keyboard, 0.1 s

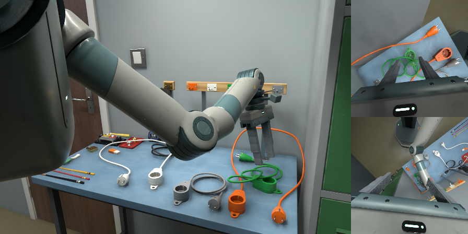R 164 -143 588, 0 100 0, -36 0 93, 128. L 279 384 782, 17 97 -18, -74 0 -67, 66. Camera 494, -1 28 96, 100 5 0

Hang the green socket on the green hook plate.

L> d3 f11 s5 x5
